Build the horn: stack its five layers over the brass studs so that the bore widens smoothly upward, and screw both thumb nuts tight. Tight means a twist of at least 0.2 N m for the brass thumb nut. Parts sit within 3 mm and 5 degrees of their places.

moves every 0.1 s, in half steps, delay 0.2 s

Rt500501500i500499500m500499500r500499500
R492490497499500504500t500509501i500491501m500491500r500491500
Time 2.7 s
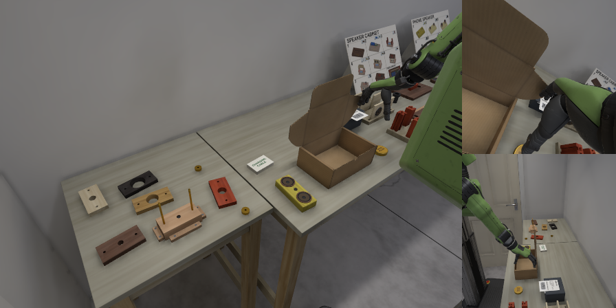C538 R623628470500600500459500591096t515488623i521606624m504606625r487607622e663516427

R480476494499500509500t500506502i500495502m500496500r500493500
R466456490497502515500t500515503i500491502m500493500r500492500
R452438485496502521500t500505500i500496500m500495500
R447428479496502524500t500500499i500498499r500496500
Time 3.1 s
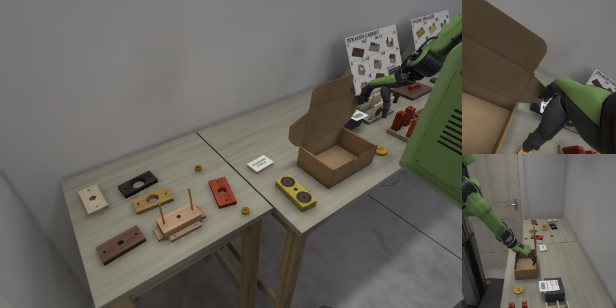C538 R618622469493600499459498591088t515496625i521599626m504600625r488598622e664513426

R448426477495502526500i500504498m500497500
R452424475495502526500t500499499i500500499r500499500
R453424474495504526500t500509501i500496501m500497500
R457428467492504526500t501521501i500489501m500493500
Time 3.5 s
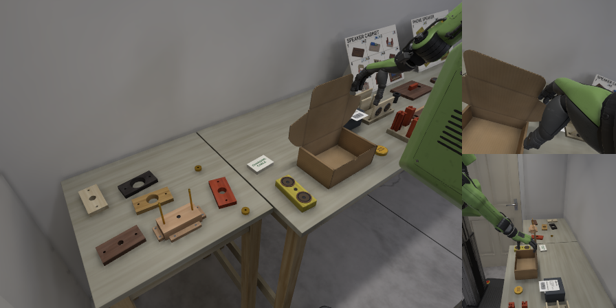C538 R606606464475597496462494592083t515497625i521596626m504595625r488595622e667505419

R462434460491504528500t501526500i500486501m500492500
R473456458491506525500t501516499i500490500m500495500
R488486461491506521500t499483499i500508499m500506500
R496500473494504513500
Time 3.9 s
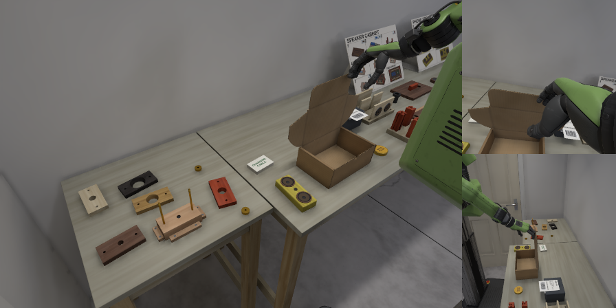C538 R597592456457590492467492594047t516522625i521582627m504587625r488595622e673501413

Ri500510499
hold
hold
hold
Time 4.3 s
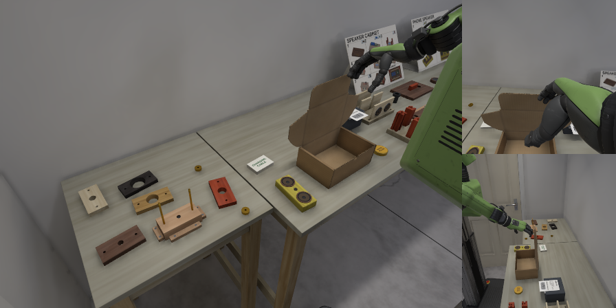C538 R596592452451587491469493595079t515500625i521594626m504594625r488595622e677504412

B500500501
B500500505
B499500510
B499500513
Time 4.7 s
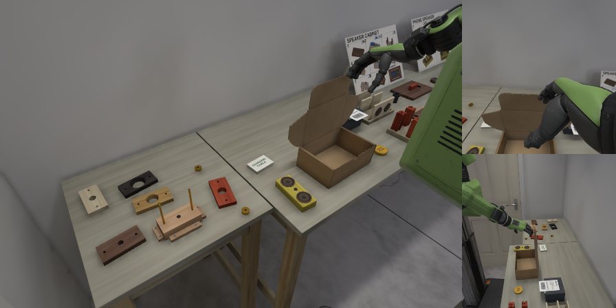C538 R596592452452587491468493595080t515499625i521594626m504594625r488595622e677504412

R498500499 B499500514
B500500513
B500500511
B499500507
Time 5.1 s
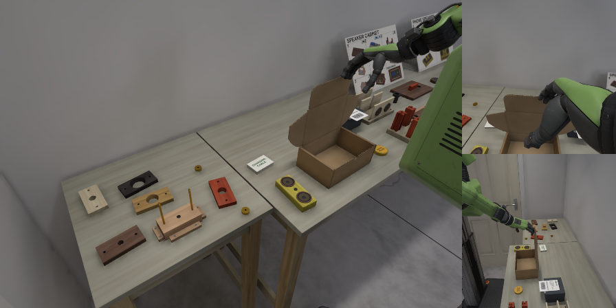C538 R590592452452587489465493593080t515499625i521594626m504594625r488595622e673504415

hold
hold
B500500500
B500500501
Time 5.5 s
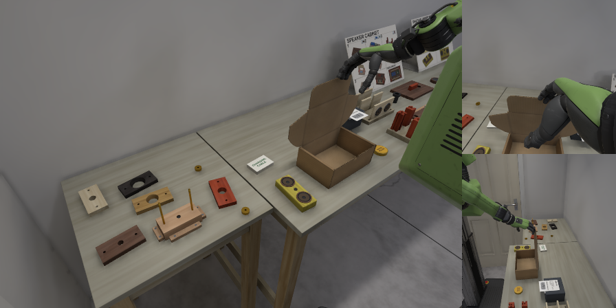C538 R589592451452587488463493593080t515499625i521594626m504594625r488595622e672504416

B500500502
B500500503
B500500504
B500500504
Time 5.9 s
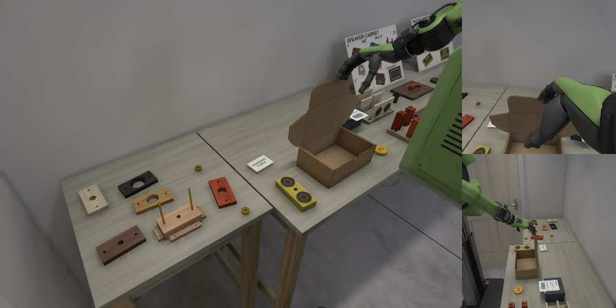C538 R588592451452587488463493593080t515499625i521594626m504594625r488595622e671504416

B500500505
B500500505
B500500506
B500500506
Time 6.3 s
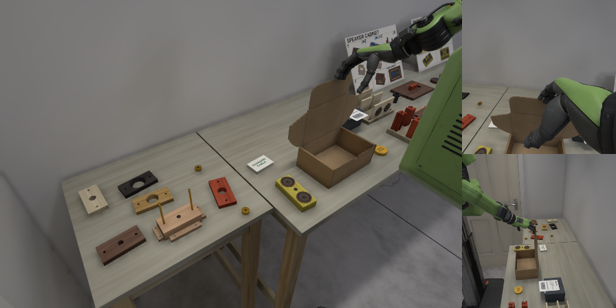C538 R586592451453587487462493592080t515499625i521594626m504594625r488595622e670504417

B499500506
B499500507
B500500507
B500500507
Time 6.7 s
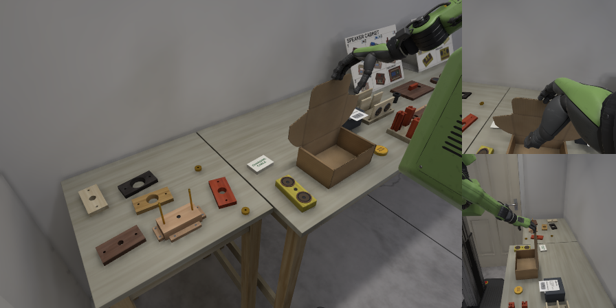C538 R584592451453587486460493591080t515499625i521594626m504594625r488595622e668504418

B499500508
B499500508
B500500508
B500500509
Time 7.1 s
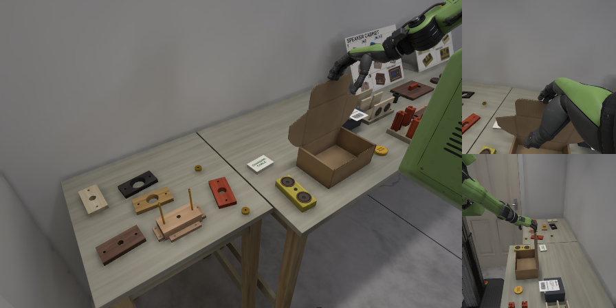C538 R581592450453587485458493590080t515499625i521594626m504594625r488595622e666504420

B499500509
B499500509
B500500509
B500500509
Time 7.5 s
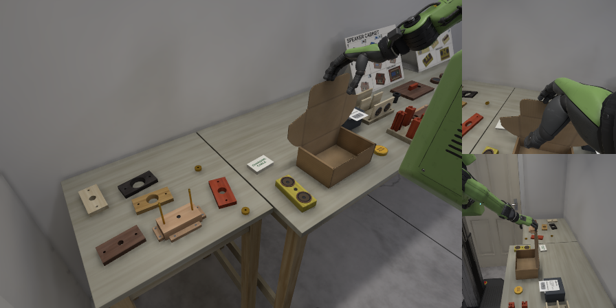C538 R578592450454587484455493589080t515499625i521594626m504594625r488595622e664504422

B499500508
B499500508
B500500509
B500500509
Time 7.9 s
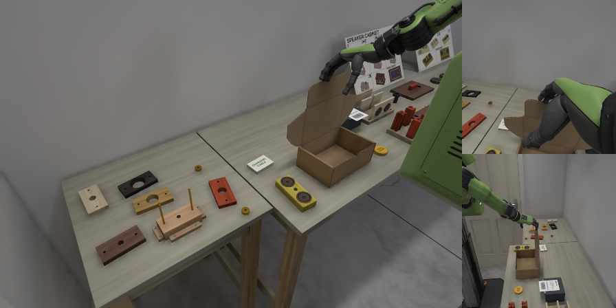C538 R574592449454587482453493588080t515499625i521594626m504594625r488595622e661504423

B500500509
B499500508
B499500508
B500500507
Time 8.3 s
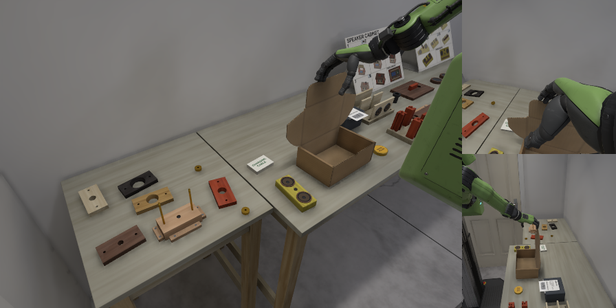C538 R571592448455587481451493587080t515499625i521594626m504594625r488595622e658504425

B500500507
B499500507
B499500507
B500500506
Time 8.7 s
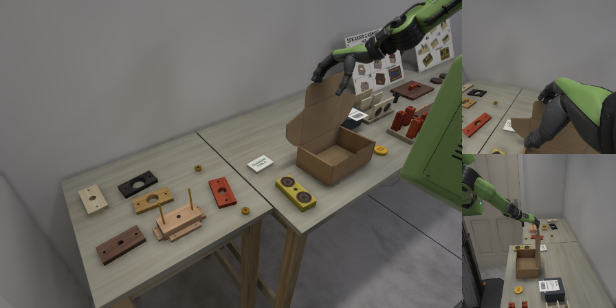C538 R568592447455587480449493586080t515499625i521594626m504594625r488595622e656504426

B500500506
B500500505
B500500505
B500500504
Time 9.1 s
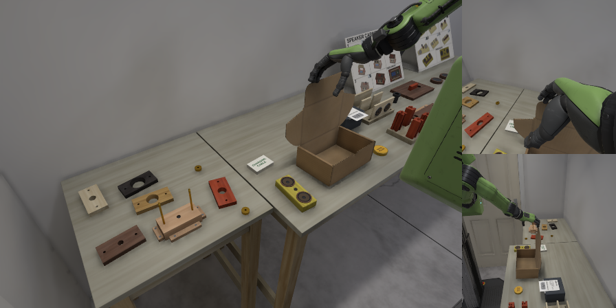C538 R566592447455587479447493585080t515499625i521594626m504594625r488595622e654504427

B500500504
B500500503
B499500503
hold
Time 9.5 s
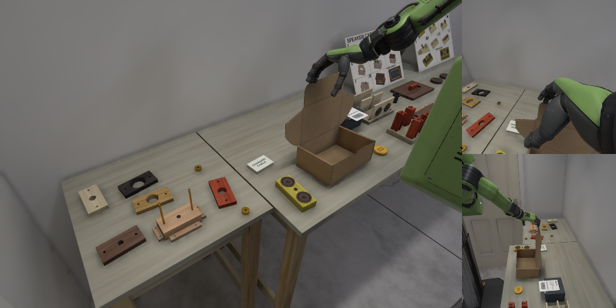C538 R565592446456587479446493584080t515499625i521594626m504594625r488595622e653504427

B500500501
hold
B500500501
B500500505
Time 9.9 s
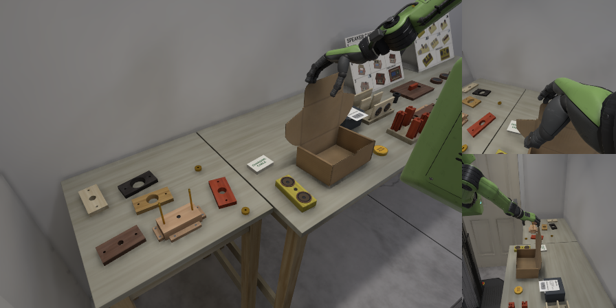C538 R564592446456587479446493584080t515499625i521594626m504594625r488595622e653504428

B499500512
B499500520
B499500528
B498500534
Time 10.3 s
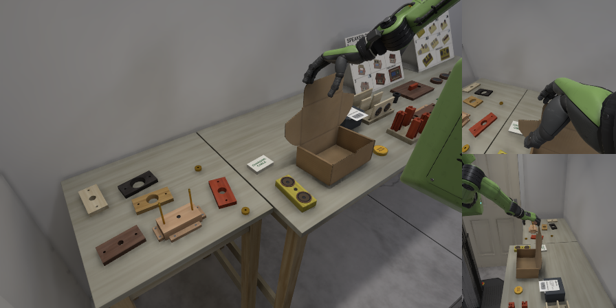C538 R560592445456587477443493582080t515499625i521594626m504594625r488595622e649504429

B497500541
B497500547
B497500552
B497500558
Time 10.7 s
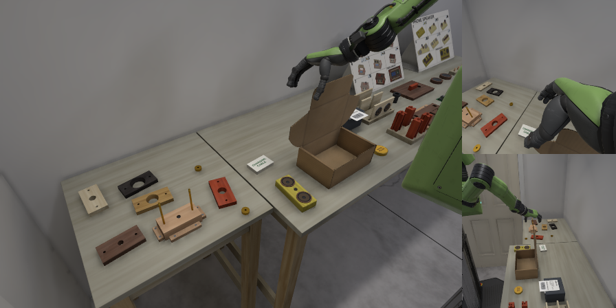C538 R546592438459587472433493574080t515499625i521594626m504594625r488595622e636504434

R498500499 B497500563
B496500567
B496500571
B496500575
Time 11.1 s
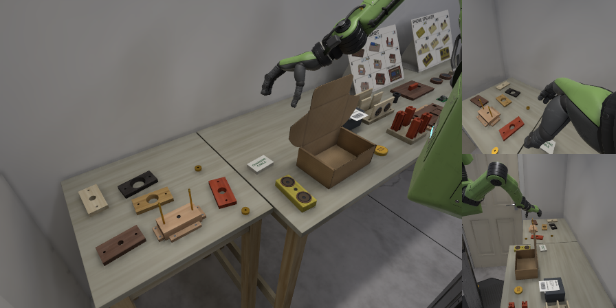C538 R525592425466587465421493560080t515499625i521594626m504594625r488595622e615504438

B495500578
B495500580
B495500582
B495500583
